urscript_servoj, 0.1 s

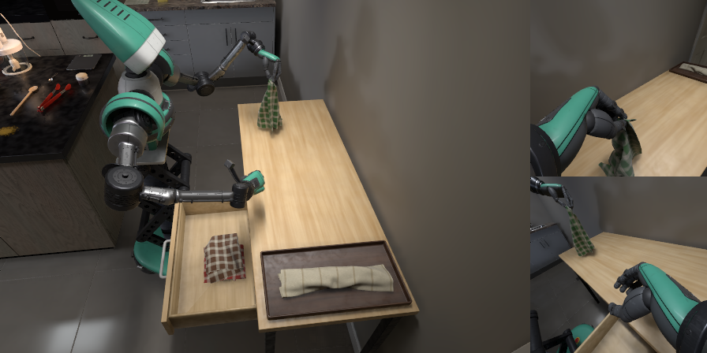R joints 24 92 -42 104 154 -51 -32, 386 -285 1009, -30 69 -66, 90 43 4, 30, tips 15 25 124, 21 70 126, 4 69 125, -13 70 122, -27 71 109. L joints 46 27 -3 99 62 -90 13, 554 185 1161, 1 -51 -86, -94 30 -19, 0, tips 15 -38 124, 23 -50 126, 4 -48 125, -13 -47 122, -28 -49 110. Torso joints 318. Base. Camera 354 -1139 1863, 9 71 -70, 99 -12 0
servoj([0.4205, 1.6120, -0.7253, 1.8149, 2.6826, -0.8886, -0.5656]) # right
rq_move(176) # right
set_thumb([0.015, 0.025, 0.124]) # right
set_index([0.021, 0.070, 0.126]) # right
set_middle([0.004, 0.069, 0.125]) # right
set_ring([-0.013, 0.070, 0.122]) # right
set_little([-0.027, 0.071, 0.109]) # right
servoj([0.8101, 0.4748, -0.0567, 1.7237, 1.0902, -1.5649, 0.2285]) # left
rq_move(255) # left
set_thumb([0.015, -0.038, 0.124]) # left
set_index([0.023, -0.050, 0.126]) # left
set_middle([0.004, -0.048, 0.125]) # left
set_ring([-0.013, -0.047, 0.122]) # left
set_little([-0.028, -0.049, 0.110]) # left
set_torso([0.318])
set_base([0.000, 0.000, 0.0000])

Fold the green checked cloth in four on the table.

servoj([0.4177, 1.5938, -0.7284, 1.8300, 2.7431, -0.8223, -0.4893]) # right
set_thumb([0.014, 0.025, 0.124]) # right
set_index([0.020, 0.069, 0.126]) # right
servoj([0.8233, 0.4511, -0.0458, 1.7860, 1.0828, -1.5805, 0.3512]) # left
set_thumb([0.018, -0.063, 0.113]) # left
set_index([0.019, -0.034, 0.119]) # left
set_middle([0.005, -0.042, 0.122]) # left
set_base([0.000, 0.000, -0.0004])
